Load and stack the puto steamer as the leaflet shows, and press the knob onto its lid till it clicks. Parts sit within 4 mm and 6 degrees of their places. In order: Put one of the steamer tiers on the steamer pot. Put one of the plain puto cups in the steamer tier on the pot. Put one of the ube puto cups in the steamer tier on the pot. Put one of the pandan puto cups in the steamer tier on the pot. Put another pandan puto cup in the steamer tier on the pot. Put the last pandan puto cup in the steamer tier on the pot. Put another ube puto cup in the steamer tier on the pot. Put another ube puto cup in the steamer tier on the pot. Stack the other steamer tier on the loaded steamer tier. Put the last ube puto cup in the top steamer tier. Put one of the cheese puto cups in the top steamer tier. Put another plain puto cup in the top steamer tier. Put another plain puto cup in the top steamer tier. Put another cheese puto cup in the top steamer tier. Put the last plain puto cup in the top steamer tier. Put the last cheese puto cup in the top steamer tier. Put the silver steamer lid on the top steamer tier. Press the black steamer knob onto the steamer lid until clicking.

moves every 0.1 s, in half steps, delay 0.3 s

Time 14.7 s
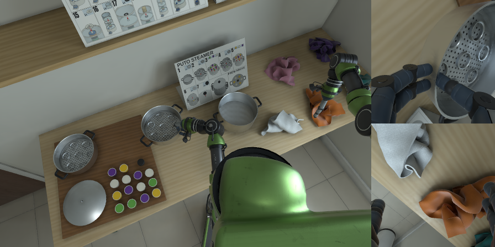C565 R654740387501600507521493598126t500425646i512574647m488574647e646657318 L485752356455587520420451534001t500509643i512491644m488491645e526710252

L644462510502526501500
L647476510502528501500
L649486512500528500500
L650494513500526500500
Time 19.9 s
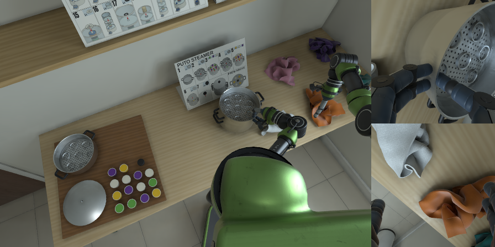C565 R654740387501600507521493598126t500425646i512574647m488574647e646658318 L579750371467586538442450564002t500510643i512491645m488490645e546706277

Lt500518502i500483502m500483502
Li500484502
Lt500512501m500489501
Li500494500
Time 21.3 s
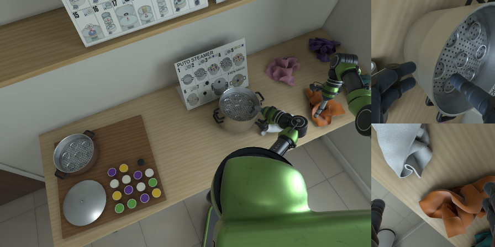C565 R654740387501600507521493598126t500425646i512574647m488574647e646658318 L579747371467586538442449564045t500531645i512470646m488470647e546706277

L375474441500470487500
L365490437500464484500
L363500436500460484500
L363506436500456482500
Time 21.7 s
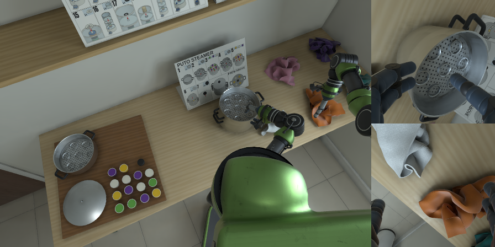C565 R654740387501600507521493598126t500425646i512574647m488574647e646658318 L567738366467587536436451559045t500531645i512470646m488470647e540708273

L366510436500454482500
L369512438500452482500
L375516441500450482500
L379518442500450482500
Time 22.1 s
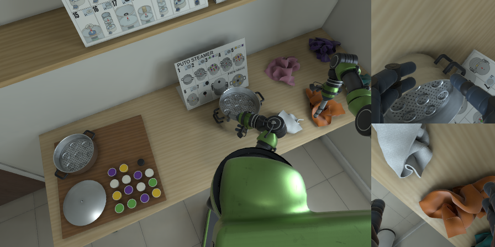C565 R654740387501600507521493598126t500425646i512574647m488574647e646657318 L546738356469590529420458543045t500531645i512470646m488470647e530710263

L383520444500450482500
L384522446500452482500
L386522447500452482500
L388522447501452480500
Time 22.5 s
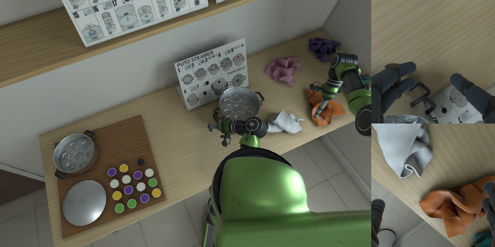C565 R654740387501600507521493598126t500425646i512574647m488574647e646657318 L526741346472594521407468520045t500531645i512470646m488470647e524710254

L387522445501452480500
L387522445500452482500
L386524447500452482500
L384524446500452482500
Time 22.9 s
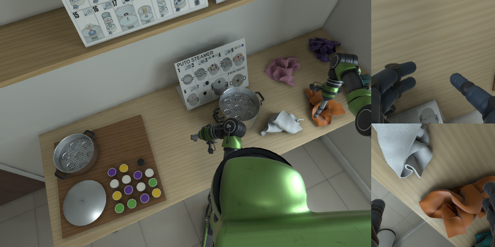C565 R654740387501600507521493598126t500425646i512574647m488574647e646657318 L508745338479597514402479494045t500531645i512469646m488470647e524710247

L383524444500452482500
L379524442500450482500
L374526440500452482500
L369528438500452482500
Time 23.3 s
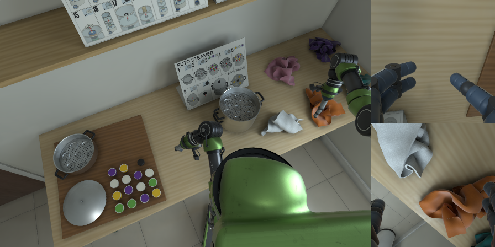C565 R654740387501600507521493598126t500425646i512574647m488574647e646657318 L490749329487599509406490469045t500531645i512469646m488470647e527710245

L365530437500454482500
L365532435498456483500
L368538437499460486500
L375546441499466486500
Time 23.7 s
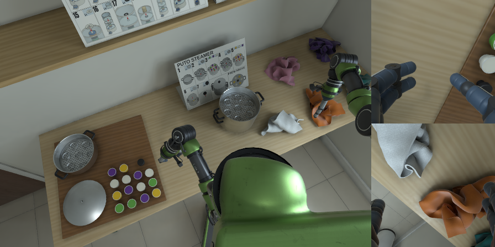C565 R654740387501600507521493598126t500425646i512574647m488574647e646657318 L470753320496600507417501445045t500531645i512469646m488470647e529710250

L394552449499474489500
L421554461499482494500
L451546475500490497500
hold
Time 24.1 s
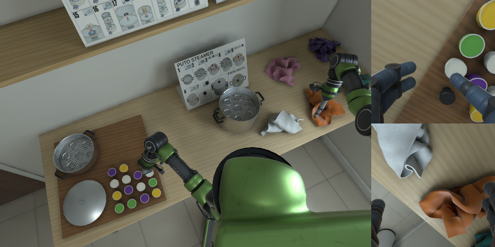C565 R654740387501600507521493598126t500425646i512574647m488574647e646657318 L449760310504600507431508428045t500531645i512469646m488470647e523711259

hold
L500502497
hold
hold
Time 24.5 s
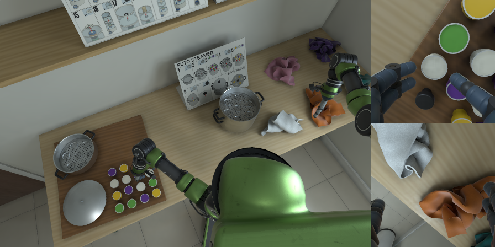C565 R654740387501600507521493598126t500425646i512574647m488574647e646657318 L441767306506600507436510424045t500531645i512469646m488470647e518710263

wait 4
L505520497499500502500
L507538495
L507552495
L504548495
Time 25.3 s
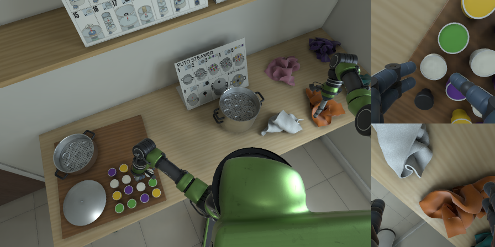C565 R654740387501600507521493598126t500425646i512574647m488574647e646657318 L441767306506600507436509424045t500531645i512469646m488470647e518710263

L503534497
hold
hold
hold
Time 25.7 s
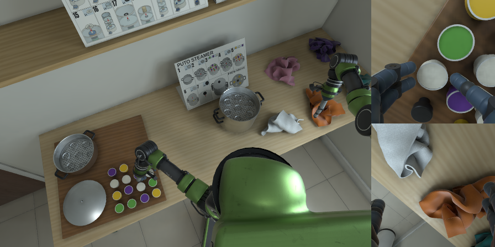C565 R654740387501600507521493598126t500425646i512574647m488574647e646657318 L442774306505600506436508424045t500531645i512469646m488470647e518710263

hold
Lt500496500i500504500m500504500
Li500505500m500505500
Lt500496500m500505500
Lt500499500i500501500m500501500
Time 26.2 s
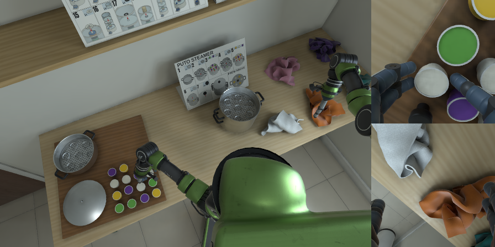C565 R654740387501600507521493598126t500425646i512574647m488574647e646657318 L442776306505600506436508424045t500531645i512470646m488470647e518710263

Lt500495499i500503499m500504499
Lt500490498i500506499m500508498
L500494497t500488496i500508498m500510497
L500478497m500510497
L501454498t500488497i500509498m500513497
L512426505500506500500t500493499i500506499m500510498
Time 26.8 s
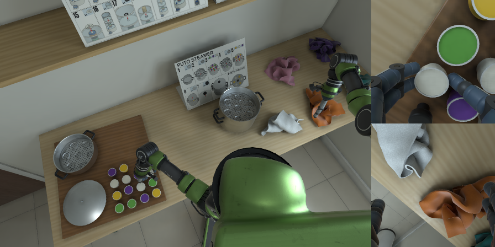C565 R654740387501600507521493598126t500425646i512574647m488574647e646657318 L442776306505600506436508424036t500527645i512475646m488473647e518710263

L526406516500512500500
L550402534500522500500t500492498i500505499m500509498
L574410551500530500500t500490497i500505499m500509498
L594426565500538497500t500488497i500506499m500510498
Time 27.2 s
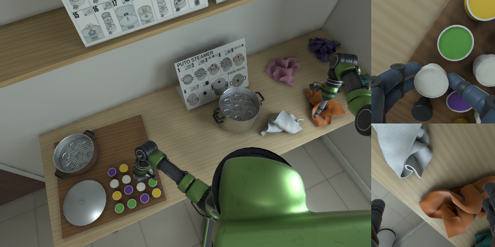C565 R654740387501600507521493598126t500425646i512574647m488574647e646657318 L442771306505600506435508424034t500526645i512476646m488474646e519710262

L606442572500542497500t500487496i500507498m500511497
L609454575500546497500i500508498
L609462575501548498500t500488497m500512497
L608466574501550498500
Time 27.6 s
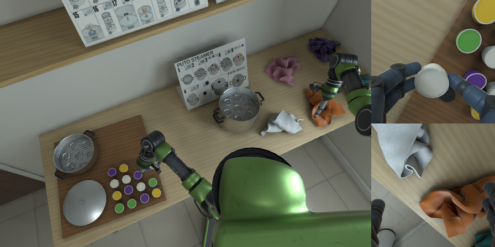C565 R654740387501600507521493598126t500425646i512574647m488574647e646657318 L452756313506600505425508434034t500526645i512476646m488474647e522710261

L605470571501550498500
L602472569500552497500
L597472568500552497500
L596472566501550496500
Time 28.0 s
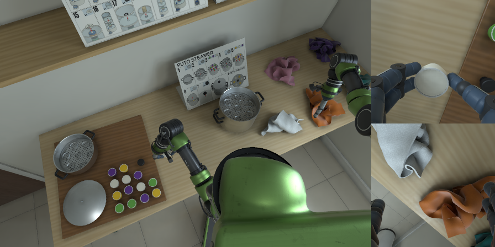C565 R654740387501600507521493598126t500425646i512574647m488574647e646657318 L469749325507600503411508455034t500526645i512476646m488474647e524711259

L594472565503550497500
L593474564503550497500t500490497i500507498m500511497
L591474562501550498500
L591474562501550498500
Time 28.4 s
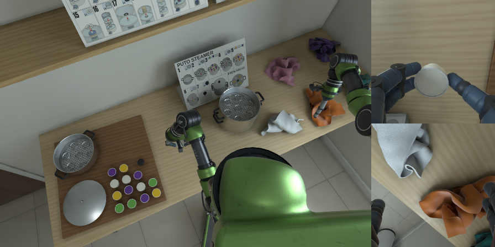C565 R654740387501600507521493598126t500425646i512574647m488574647e646657318 L485745336508600500402508482034t500526645i512476646m488474647e524710260

L591474562500550497500
L593476564500550497500
L593478564500550497500t500491498i500506499m500510498
L595480563501550498500t500490497i500507498m500511497
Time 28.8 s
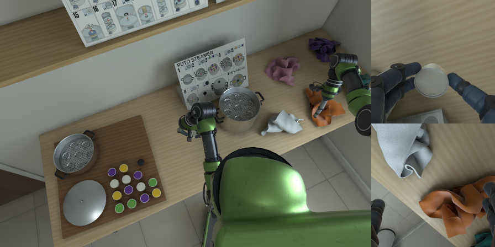C565 R654740387501600507521493598126t500425646i512574647m488574647e646657318 L499741347509600498401509509034t500526645i512476646m488474647e524710265

L597482565501550498500t500491498i500506499m500510498
L600486567501550498500t500492498i500505499m500509498
L603488570500550497500t500491497i500506498m500510497
L608492574500550497500t500489497i500507498m500511497
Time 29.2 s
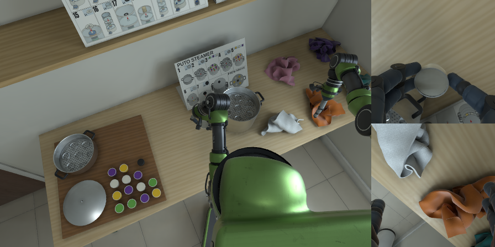C565 R654740387501600507521493598126t500425646i512574647m488574647e646657318 L514738357509599495407510536034t500526645i512476646m488474647e526709272

L611494576501550498500i500508498
L616496580501548498500t500488497m500512497
L616496580501544498500
L614498579501540498500
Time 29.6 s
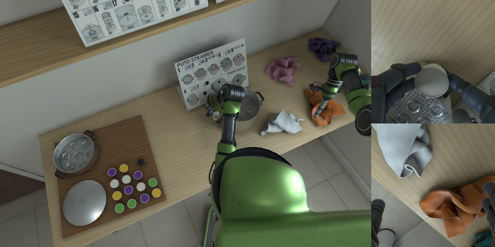C565 R654740387501600507521493598126t500425646i512574647m488574647e646658318 L530736369508599492421511560034t500526645i512476646m488474647e529707281

L606502572503534497500
L589512558503528497500
L566518542501520498500
L539516525501512498500
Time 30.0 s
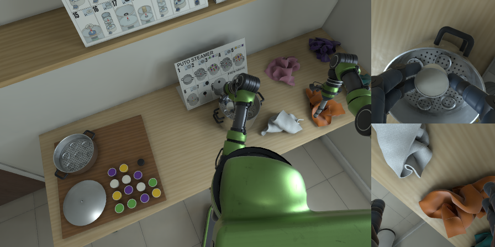C565 R654740387501600507521493598126t500425646i512574647m488574647e645658318 L548736382506599490439511578034t500526645i512476646m488474647e535703293

hold
Lt500492498i500505499m500509498
hold
hold
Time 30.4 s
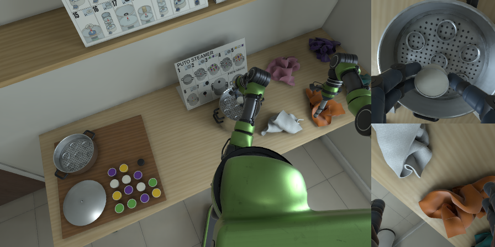C565 R654740387501600507521493598126t500425646i512574647m488574647e645658318 L560738390505599490450511586034t500526645i512476646m488474647e540699300

hold
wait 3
L497498497
hold
hold
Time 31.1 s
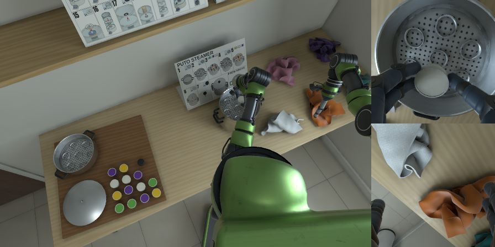C565 R654740387501600507521493598126t500425646i512574647m488574647e646658318 L561739391506599490450511586034t500526645i512476646m488474647e540699300

hold
L499518502
L497540503
L497566503
L497582500
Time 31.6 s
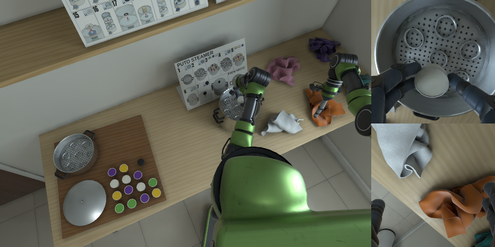C565 R654740387501600507521493598126t500425646i512574647m488574647e646658318 L561739391506599490450511586034t500526645i512476646m488474647e540699300

L498578499
L498562499t500491498i500506498m500510498
L500538497t500489497i500507497m500511497
L500518497t500491498i500506498m500510497
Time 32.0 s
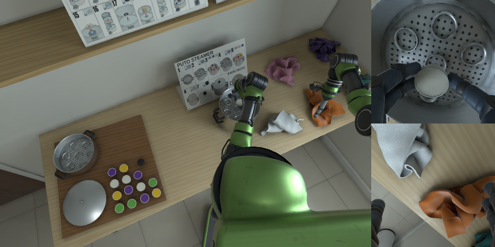C565 R654740387501600507521493598126t500425646i512574647m488574647e646658318 L561749392505599490450511586034t500526645i512476646m488474647e540699300

Lt500492498i500505499m500509498
hold
hold
Lt500496499i500503499m500504499
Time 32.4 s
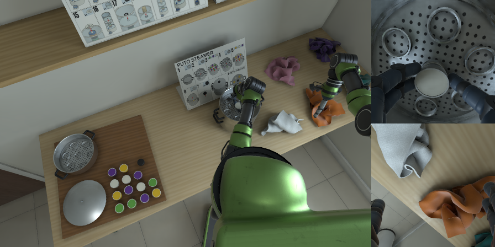C565 R654740387501600507521493598126t500425646i512574647m488574647e645658318 L561756392506599490450511586034t500526645i512476646m488474647e539699299

Lt500501500i500500499m500501500
Lt500502500i500499500m500499500
Lt500503500i500497500m500497500
Lt500503500i500496500m500496500
Li500497500m500497500
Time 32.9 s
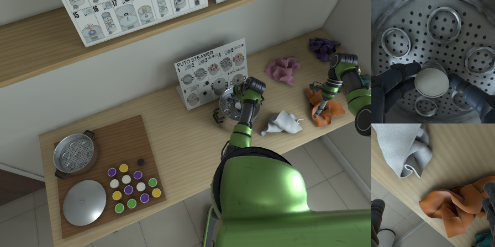C565 R654740387501600507521493598126t500425646i512574647m488574647e646658318 L561756392506599490450511586036t500527645i512476646m488473647e539699299

Li500497500
hold
L498486499i500498501
L498466499
